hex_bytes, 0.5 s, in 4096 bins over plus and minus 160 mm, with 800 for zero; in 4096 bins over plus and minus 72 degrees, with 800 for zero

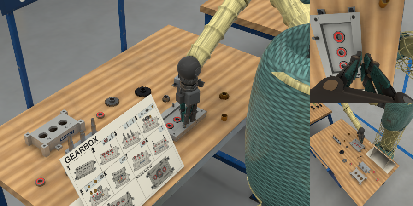R 104 1172 1453, 0 100 0, 50 0 -86, 9. Base. Camera 1242, -1 60 80, 100 2 0

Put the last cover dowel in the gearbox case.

7F97FD896800800800FFF800800800
